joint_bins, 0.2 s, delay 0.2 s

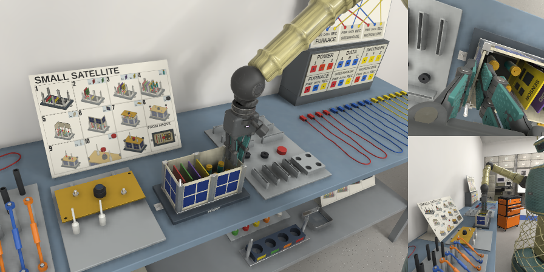R joints 124 32 40 117 -74 -52 -86, 649 -135 917, 0 0 -100, 45 89 0, 12. Torso joints 656. Camera 333 580 1518, 42 -70 -57, -82 -56 9

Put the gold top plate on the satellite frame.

127 121 138 117 139 120 123 27 129
